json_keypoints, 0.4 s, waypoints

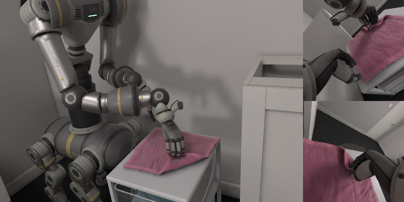R 644 -139 652, 0 0 -100, 79 -61 0, 1, tips 13 34 103, 18 47 105, 3 49 104, -10 44 102, -23 46 92. L 478 7 680, 5 0 -100, -100 -4 -5, 28, tips 12 -19 105, 18 -60 105, 3 -60 105, -10 -60 102, -23 -62 92. Camera 1005 -783 1152, -53 76 -37, 84 53 -12
{"right": {"points": [644.5, -139.2, 771.8, 636.0, -132.5, 651.8, 652.9, -145.6, 651.7], "thumb": [13.3, 34.0, 102.5], "index": [17.8, 47.3, 104.6], "middle": [3.1, 48.6, 104.5], "ring": [-10.5, 44.1, 102.4], "little": [-23.0, 46.2, 91.7]}, "left": {"points": [472.3, 7.1, 800.1, 454.5, 5.9, 679.0, 502.2, 8.0, 681.5], "thumb": [12.2, -19.2, 104.6], "index": [17.6, -59.6, 105.2], "middle": [3.5, -59.6, 105.1], "ring": [-10.4, -60.1, 102.2], "little": [-23.1, -61.9, 91.9]}}

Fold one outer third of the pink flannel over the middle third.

{"right": {"points": [652.7, -146.0, 787.2, 644.7, -139.8, 667.3, 660.4, -152.1, 667.2], "thumb": [13.4, 39.9, 100.4], "index": [16.8, 42.4, 102.6], "middle": [3.2, 46.5, 103.6], "ring": [-10.5, 44.6, 102.4], "little": [-22.9, 45.7, 91.7]}, "left": {"points": [472.2, 7.2, 800.1, 454.3, 6.1, 679.0, 502.2, 8.2, 681.4], "thumb": [12.3, -18.9, 104.6], "index": [17.6, -59.7, 105.2], "middle": [3.5, -59.5, 105.1], "ring": [-10.4, -59.8, 102.2], "little": [-23.1, -62.0, 92.1]}}
